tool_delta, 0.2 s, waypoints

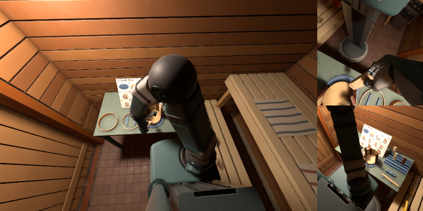R -80 706 283, 12 81 57, -10 58 -81, 7, tips 15 37 123, 23 60 125, 6 59 125. Base. Head -4 58. Camera 1744, 0 85 53, 100 0 0

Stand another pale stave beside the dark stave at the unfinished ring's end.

R497535549500500501493t501509497i499494498m500495497 B500500500 E499500
